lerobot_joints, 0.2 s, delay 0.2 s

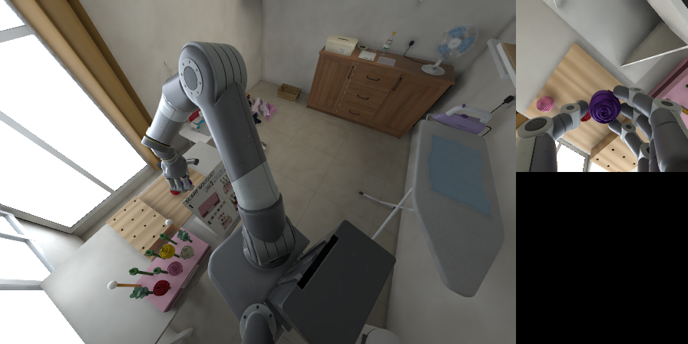R joints 22 33 34 114 -39 48 -127, 550 49 981, 0 0 -100, -79 62 0, 50, tips 0 -34 175, 30 26 177, 0 39 179, -30 22 177. Torso joints 837. Base. Camera -9 106 1695, 41 -40 -82, -70 -71 0
{"j1.pos": 22.3, "j2.pos": 33.0, "j3.pos": 33.6, "j4.pos": 113.6, "j5.pos": -39.4, "j6.pos": 47.9, "j7.pos": -126.7, "grip.pos": 33, "thumb_x.pos": 0.0, "thumb_y.pos": -34.0, "thumb_z.pos": 175.4, "index_x.pos": 30.3, "index_y.pos": 25.8, "index_z.pos": 177.5, "middle_x.pos": 0.0, "middle_y.pos": 39.0, "middle_z.pos": 178.6, "ring_x.pos": -30.3, "ring_y.pos": 22.3, "ring_z.pos": 176.9, "t1.pos": 837.0, "forward.pos": 0.0, "left.pos": 0.0, "turn_left.pos": 0.0}

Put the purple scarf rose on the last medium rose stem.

{"j1.pos": 17.8, "j2.pos": 27.8, "j3.pos": 40.6, "j4.pos": 115.7, "j5.pos": -39.1, "j6.pos": 53.2, "j7.pos": -132.3, "grip.pos": 23, "thumb_x.pos": 0.0, "thumb_y.pos": -24.4, "thumb_z.pos": 173.2, "index_x.pos": 30.3, "index_y.pos": 23.1, "index_z.pos": 176.6, "middle_x.pos": 0.0, "middle_y.pos": 27.9, "middle_z.pos": 176.7, "ring_x.pos": -30.3, "ring_y.pos": 22.5, "ring_z.pos": 176.4, "t1.pos": 837.0, "forward.pos": 0.0, "left.pos": 0.0, "turn_left.pos": 0.0}
